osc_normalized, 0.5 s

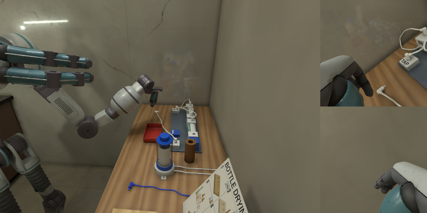R 686 -140 648, 31 93 -21, 95 -32 1, 119, tips 21 -14 152, 30 130 154, 6 130 155. L 483 737 140, -3 8 -100, 18 -98 -8, 13, tips 24 -35 133, 26 -82 135, 9 -54 93. Base. Camera 985 -394 724, -33 83 -44, 93 37 -1

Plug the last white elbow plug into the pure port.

[0.000, 0.000, 0.000, 0.000, 0.000, 0.000, -1.00, 0.000, 0.000, 0.000, 0.000, 0.000, 0.000, 0.000, 0.000, 0.000, -0.276, 0.517, -0.471, 0.027, -0.343, 0.668, 0.78, 0.000, 0.000, 0.000, 0.000, 0.000, 0.000, 0.000, 0.000, 0.000, 0.000, 0.000, 0.000]
